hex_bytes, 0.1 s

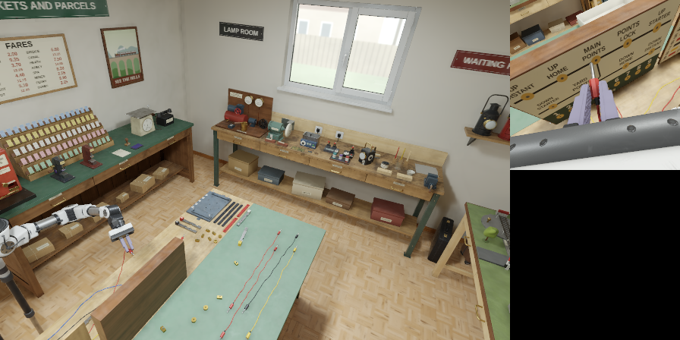R -561 1126 1025, 57 51 -65, -75 0 -66, 14. Base. Camera 1431, 3 52 85, 100 -6 0

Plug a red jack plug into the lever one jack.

70274786A8647A87C9FFF800800800
